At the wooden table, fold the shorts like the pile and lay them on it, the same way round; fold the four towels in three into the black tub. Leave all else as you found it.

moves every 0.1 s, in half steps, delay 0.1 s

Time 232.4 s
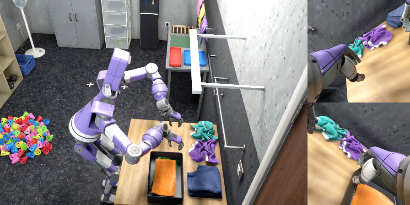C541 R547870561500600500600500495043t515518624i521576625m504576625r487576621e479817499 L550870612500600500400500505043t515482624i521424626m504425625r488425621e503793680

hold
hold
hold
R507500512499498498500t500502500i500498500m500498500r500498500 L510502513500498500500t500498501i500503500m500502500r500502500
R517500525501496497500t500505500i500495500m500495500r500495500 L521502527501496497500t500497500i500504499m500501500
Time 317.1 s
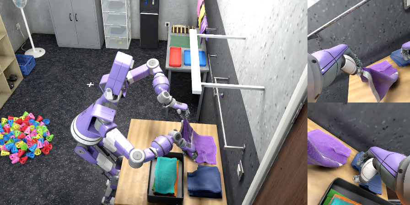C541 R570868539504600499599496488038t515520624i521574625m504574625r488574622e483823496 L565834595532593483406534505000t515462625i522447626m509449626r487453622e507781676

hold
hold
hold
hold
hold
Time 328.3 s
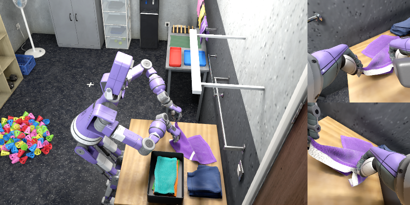C541 R550887593501600500595499469000t519543624i520559624m507553627r487551621e497837530 L554874629506596473401509508000t515463626i522447626m509449626r487453622e491800703

R503478494501490502500 L497502502
R501484497501492502500
R501490497 L498500501
hold
hold
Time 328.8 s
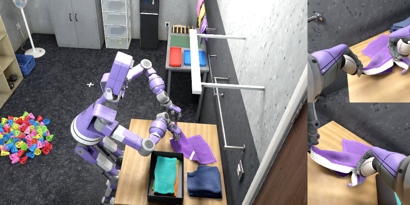C541 R551882592500600501597500476000t519543624i520559624m507553627r487551621e497836528 L554874629506596473401509508000t515463626i522447626m509449626r487453622e490800703

hold
hold
hold
hold
hold
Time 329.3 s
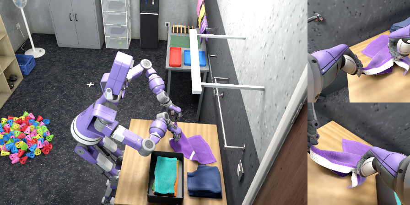C541 R551883592500600501597500475000t519543624i520559624m507553627r487551621e497836528 L554874629506596473401509508000t515463626i522447626m509449626r487453622e490800703

hold
hold
hold
hold
hold
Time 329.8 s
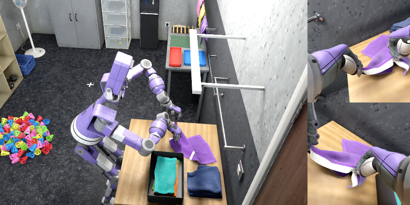C541 R551883592500600501597500475000t519543624i520559624m507553627r487551621e497836528 L554874629506596473401509508000t515463626i522447626m509449626r487453622e490800703

hold
R500500500498500501500
R500500500499498505500
R503500501499498510500 L501502502
R505502501500496516500
R505502501499494522500 L500502504
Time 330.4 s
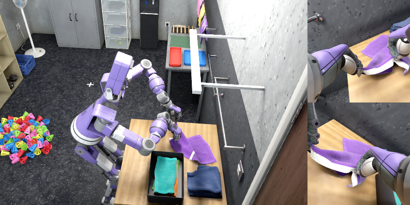C541 R551883592495600500597505477000t519543624i520559624m507553627r487551621e498835529 L554874629506596473401509509000t515463626i522447626m509449626r487453622e490800703

R507502500499494526500 L501502506
R508502502500494528500 L501502506
R508500502498494529500t501533481 L501504506
R506500503497494527500
R506502503499494526500 L502502503
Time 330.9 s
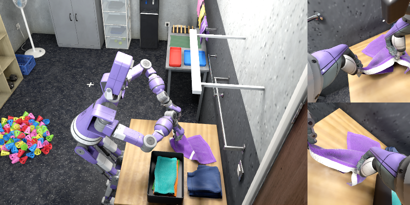C541 R552883592471596497594528482000t519543624i520559623m507553627r487551621e501831536 L554875630506596473401508508000t515463626i522447626m509449626r487453622e489800704

R506502503500494523500 L502502503
R504502502499494519500 L500502504
R503500501501496513500
L501500502
R500500500499500503500
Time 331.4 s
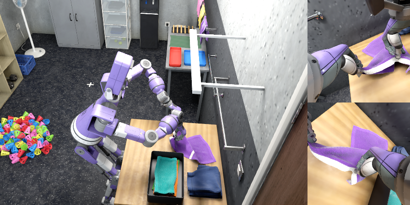C541 R552883593454589496588545486000t519543624i520559623m507553627r487551621e503829541 L554875631506596473401509508000t515463626i522447626m509449626r487453622e489800704

L500500500
hold
hold
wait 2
R502508499 L500502500
R503514501
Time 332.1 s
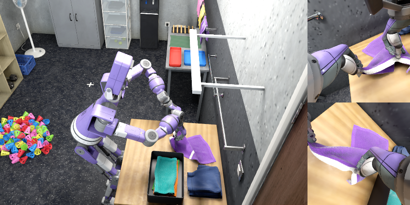C541 R552883593454589495588545486000t519543624i520559623m507553627r487551621e503829542 L554875631506596473401509508000t515463626i522447626m509449626r487453622e489800704

R504520502 L503504501
R505524504 L504506502
R508522507 L506508506
R511516510 L508508509
R516512516 L513506514
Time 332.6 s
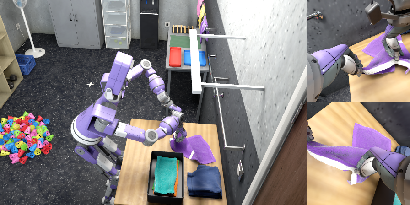C541 R554889594454589495588545486000t519543624i520559623m507553627r487551621e502831546 L555877632506596473401509509000t515463626i522447626m509449626r487453622e489801704

R523510519e506486538 L517506518
R525508523e505478541 L521506520
R523508524501500497500e504478539 L518506519
R522510522501500495500e502480531 L518506519
R520510518502500492500e501486522 L516506519
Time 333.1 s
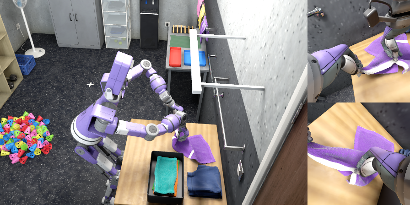C541 R560891600455589496588544486000t519543624i520559623m507553627r487551621e504826556 L560878637506596473401509509000t515463626i522447626m509449626r487453622e489801704

R517510518503500489500e500496516 L515506517
R515510517504498491500 L513504514
R513510514503500494500 L511504510e500508500
R509508511501500495500 L508504509e498512501
L504502507
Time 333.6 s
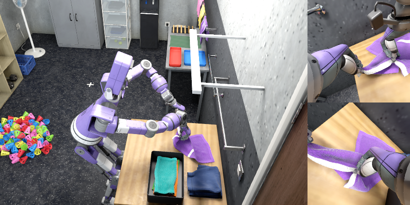C541 R564894604461592498591538487000t519543624i520559623m507553627r487551621e503826560 L563880641506596473401508509000t515463626i522447626m509449626r487453622e489802704

hold
R500502500
hold
hold
R500500500499500498500t501533482i500486495m498486493 L498500501
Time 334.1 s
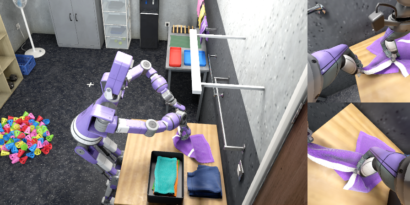C541 R564894604462592498592537487000t519543624i520559623m507553627r487551621e503826561 L564880641506596473401509509000t515463626i522447626m509449626r487453622e489802704

R500500500500500496500t499522489i500491497m497492495r500505501 L497500502
R499500498501500495500t497500497i500502500m497504498r500509500 L497500502
R499500498t495484501i500509502m497513499r500518501 L497500502
R501498497501500497500t496480501i500510502m499513499r500514500 L495500503
R502498499501500495500t497479502i500509502m499515500 L496500505
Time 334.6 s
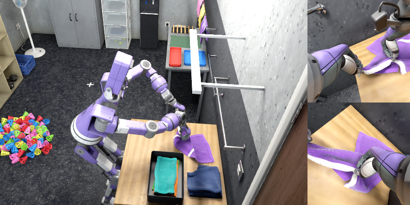C541 R564894604465594498593535488011t516536623i521564625m505561626r487564622e503827558 L563880642506596473401509508000t515463626i522447626m509449626r487453622e488802705

R500498500501500495500i500506501m499507500 L498500504
R499498498501500495500t500498500i500504500m500503500r500501500 L495500503
R496490498500502493500t501503500i500503500 L490502506
R493482495500504488500 L483502510
R487472494502508483500t500502500i500501500 L474502515
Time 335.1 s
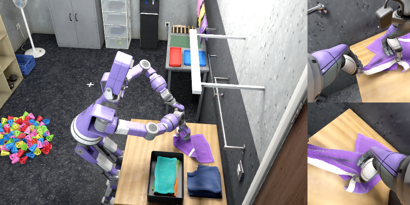C541 R564893604471596499595529487032t515523625i521572626m504570625r487569622e503827551 L561880643506596473401509508000t515463626i522447626m509449626r487453622e486803707

R482468490502510480500i500498500 L468504516
R475474485503514477500i500497500 L463504517
R471486482501518478500 L463504517
R466496481497520483500e496504465 L463504517
R464500477495522484500e498504476 L464504514
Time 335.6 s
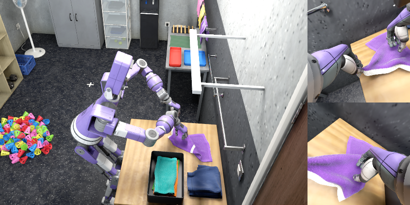C541 R559887600490599503596510475030t515524625i521569626m504570625r487569622e503828538 L552881647506596473401509508000t515463626i522447626m509449626r487453622e478804712

R462500474494524485500 L469502511
R462500474495522487500 L475500508
R469502479497518490500 L481500507
R477502484497514495500 L484500505
R486500492498506497500
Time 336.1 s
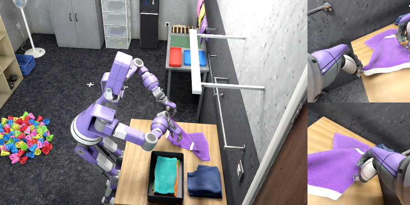C541 R550887594503600500590498458030t515524625i521569626m504570625r487569622e501830534 L545881650506596473401509508000t515463626i522447626m509449626r487453622e472805715

hold
hold
hold
R497500506498498501500
R492502514499494503500
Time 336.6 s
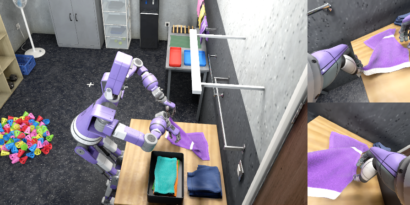C541 R549887594503600498590496457030t515524625i521569626m504570625r487569622e501830534 L544881650506596473401509508000t515463626i522447626m509449626r487453622e472805716

R486502524501490502500
R482502529500486500500
R481504532500484500500
R481508532501484502500e503498510
R481510534501482502500
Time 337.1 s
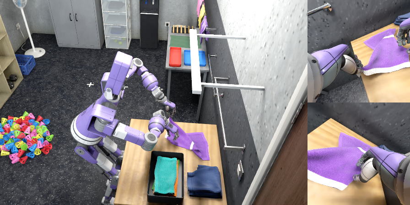C541 R545888601503600499595497468030t515524625i521569626m504570625r487569622e501831536 L544881650506596473401509509000t515463626i522447626m509449626r487453622e472805716

R481510534500484500500
R483512531500486500500
R486516527500486500500
R489516520500490500500
R492514514500492500500
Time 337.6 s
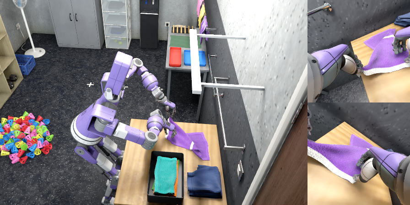C541 R540891609503600499598497480030t515524625i521569626m504570625r487569622e501833540 L544881650506596473401509508000t515463626i522447626m509449626r487453622e471805716

R495508507
hold
hold
hold
R500504500
R500510500
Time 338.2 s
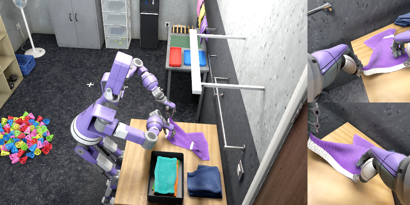C541 R540893610503600499598497482030t515524625i521569626m504570625r487569622e501833540 L544881650506596473401509508000t515463626i522447626m509449626r487453622e471805716

R500514500
R502514499
R500514500
R500514500
R500514500
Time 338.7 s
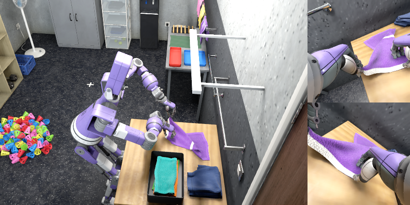C541 R540896610503600499598497482030t515524625i521569626m504570625r487569622e500835541 L544881650506596473401509508000t515463626i522447626m509449626r487453622e471805716

R500512500
R500508500
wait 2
Rt500505500i500494500m500496501r500495500
R503504501
R504504500t500505500i500494500m500495500r500494500
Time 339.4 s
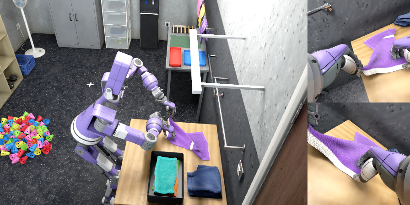C541 R540898610503600499598497482025t515526625i521566626m504568625r487567622e500836541 L544881650506596473401509508000t515463626i522447626m509449626r487453622e472805716

R504504500t500505500i500493500m500495500r500494500
Rt500505500i500493500m500495500r500494500
R502504499t500505499i500493499m500495500r500494500
R503504498t500505500i500493499m500495500r500494500
R503504498t500505500i500493500m500496501r500494500
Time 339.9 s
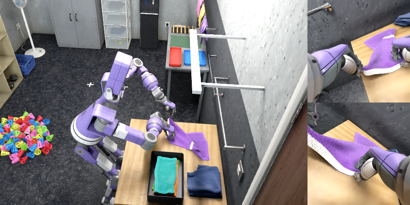C541 R541898610503600499598497482010t515533624i521557626m504559625r487558622e500836541 L544881650506596473401509508000t515463626i522447626m509449626r487453622e472805716

R503504498m500496500r500494500
R503504498t500506500i500493499m500495501r500494499e503494501
R503506498t500507499i500494498m500495500r500494499
R504506500t500503499m500495500r500495500
Ri499497499m500494500
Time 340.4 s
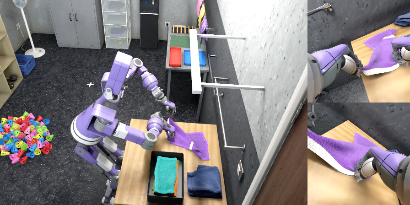C541 R542898609503600499598497482002t515535626i522552626m504553626r487550622e500835541 L544881650506596473401509508000t515463626i522447626m509449626r487453622e472805716

Rm500494500
Rt501511497i499495498m500498498
Rt503526491i499487494m501495496
Rt505538483i498480490m501492494
Rt505540480i497477489m501490494
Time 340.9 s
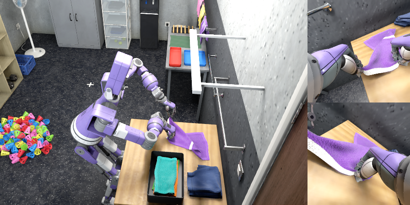C541 R543898609503600499598497482000t515536625i523551626m504551625r487547622e500835542 L544881650506596473401509508000t515463626i522447626m509449626r487453622e472805716

hold
hold
R500494493502500499500 L503498498
R502478487503498498500 L507494496502500499500
R508462482505498497500 L512490493
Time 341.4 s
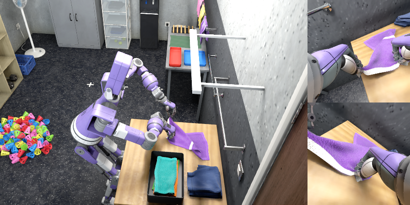C541 R543896608504600500598496483000t514537625i521551626m505551625r487547622e500834539 L545881650506596474401509508000t515463626i522447626m509449626r487453622e472805715

R510448478507496496500 L515484489502500499500
R512440477508496493500e505468458 L518480487501500497500e517486493
R514436476508496493500e505464460 L520476486502498496500
R518436476505498493500e502466464 L522470487503498494500
R519436477504500491500e501470469 L523464484503498494500
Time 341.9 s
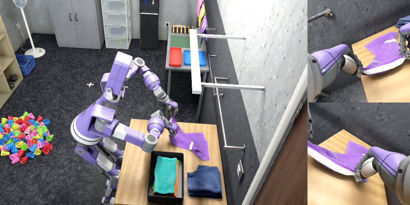C541 R547880602509599506599492485000t514537625i521552626m505551625r487547622e501826529 L550875646509596475401512508000t515463626i522447626m509449626r487453622e476802713

R520436479504500491500e502470471 L525458483502498492500
R524436477504500491500e500470472 L526454480502498492500
R525436476503500489500e498470473 L527450479502498492500
R526438478503498489500m500489494e498470476 L528444481502498492500
R527438479503498489500e498470476 L528442481502498492500
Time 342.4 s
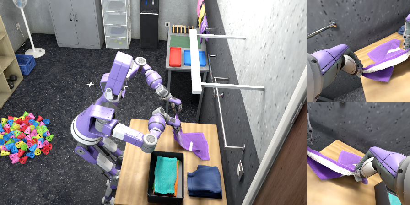C541 R553863596519598510597483485000t514537625i521552626m504551625r487547622e501818522 L557862641517596478402519506000t515463625i522447626m509449626r487453622e480798711

R527438479504500491500e498472480 L531438482502498492500
R528438481504500491500e498472480 L530440480502500492500
R528436481503500489500e496472481 L529440483504500491500
R527436482503500489500e496474486 L528440484503498489500
R526436485502500487500e496472486 L528438484500498488500
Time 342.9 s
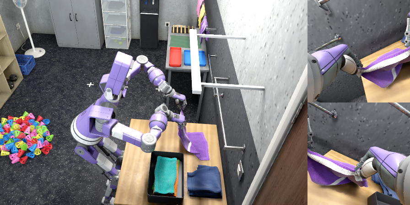C541 R561846591528595513595474485000t514537625i521552626m503551625r487547622e500811517 L566846637525595480404527506000t515462625i522447626m509449626r487453622e485792707

R526440485502502487500e498472489 L527442487500498488500
R528434484501502486500 L530438487499496487500
R527436487498502485500 L527438487498496485500
R527436487498502485500 L527436487498498485500
R525438488499502487500 L526436489499498487500
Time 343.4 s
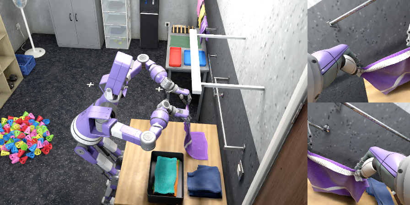C541 R568829587540591512591462484000t514538625i521552626m503551625r487547622e500804515 L573830633537591480408538503000t515462625i522447626m509449626r487453622e487788704

R527434487499502487500e500468500 L526434489499498487500
R526438489499504487500 L523438489497498488500
R523446491497502488500 L523444491497498488500e508480486
R518456494498502489500 L519452493498498489500
R513468495499502491500 L513464495499498491500
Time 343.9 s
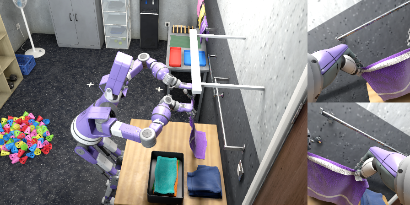C541 R575814585550586510586452482000t513538624i521552626m503551625r487547622e500798515 L580814631547586480412548501000t515462625i522446626m509448626r487453622e489783701

R508478498 L507478496
R503484498500500496500 L504484500500500496500
R502482499500500496500 L503482501500498496500
R500478500500502496500 L500476500499498494500
R501472502499502494500 L500472500499500494500
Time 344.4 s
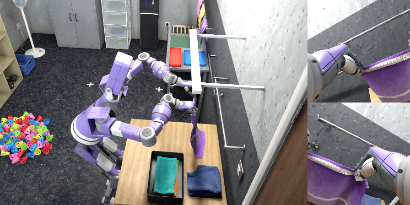C541 R576808584554584509584448482000t513538624i521552626m503551625r487547622e500796516 L581808630551584480415552500000t515462625i522446626m509448626r487453622e490782700

R503472501499502494500 L501472502499500494500
R502472499499500494500e498482501 L503472501500498493500
R502470499500500493500i497476488 L502472499499498491500
R502470499499502491500 L501470497498498492500
R502470499498502492500 L502470499499498494500e498486497
